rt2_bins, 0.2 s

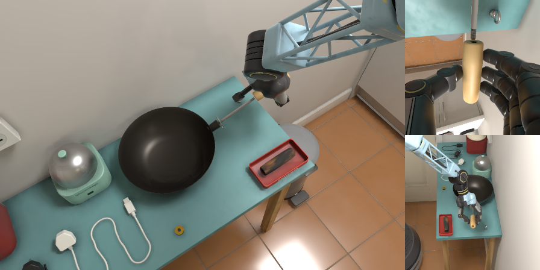R 764 90 151, 42 -18 -89, 82 50 29, 26, tips 0 -26 176, 30 23 178, 0 23 178, -30 23 178. Base. Camera 189 244 894, 50 5 -86, -3 -100 -7

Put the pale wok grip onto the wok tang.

0 126 130 127 128 128 128 237 128 128 128 128 128 128 128 128 128 128 128 128 128 128 128
